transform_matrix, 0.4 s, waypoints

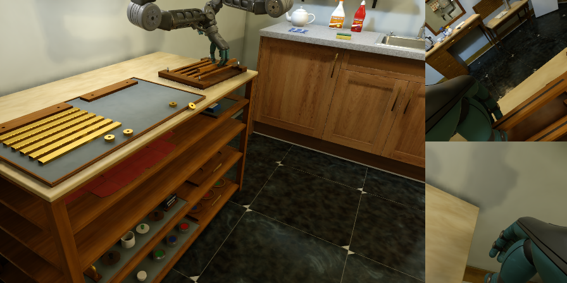R 364 -292 974, 0 0 -100, 100 0 0, 26, tips 15 27 124, 24 67 125, 6 67 125, -10 40 66. L 38 -102 902, 3 2 -100, 98 21 4, 15, tips 15 -28 125, 22 -58 122, 4 -58 122, -10 -40 66. Base. Camera -983 887 1295, 62 -60 -50, -67 -74 5
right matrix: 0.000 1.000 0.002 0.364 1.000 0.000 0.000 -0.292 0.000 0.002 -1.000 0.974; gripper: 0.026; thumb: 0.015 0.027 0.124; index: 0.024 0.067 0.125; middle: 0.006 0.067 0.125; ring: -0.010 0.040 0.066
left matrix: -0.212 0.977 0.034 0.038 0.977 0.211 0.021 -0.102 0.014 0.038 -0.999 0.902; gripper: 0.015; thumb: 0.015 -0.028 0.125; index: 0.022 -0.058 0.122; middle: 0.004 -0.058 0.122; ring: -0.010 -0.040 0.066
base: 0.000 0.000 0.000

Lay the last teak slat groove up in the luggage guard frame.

right matrix: 0.000 1.000 0.002 0.364 1.000 0.000 0.002 -0.292 0.002 0.002 -1.000 0.974; index: 0.024 0.067 0.126; middle: 0.006 0.067 0.126
left matrix: -0.203 0.978 0.040 0.035 0.979 0.203 0.014 -0.117 0.006 0.042 -0.999 0.881; gripper: 0.000; thumb: 0.015 -0.033 0.124; index: 0.022 -0.055 0.122; middle: 0.004 -0.056 0.121
